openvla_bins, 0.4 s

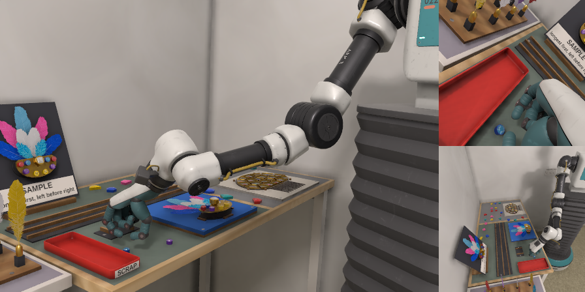R -192 197 922, -3 98 18, -94 -9 34, 8, tips 18 30 106, 18 64 108, 7 43 74, -10 40 66, -22 39 59. Base. Camera 391, 4 -98 -18

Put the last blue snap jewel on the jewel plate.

126 135 127 127 128 129 23 128 128 128 128 128 128 128 128 128 128 128 128 128 128 128 128 128 128
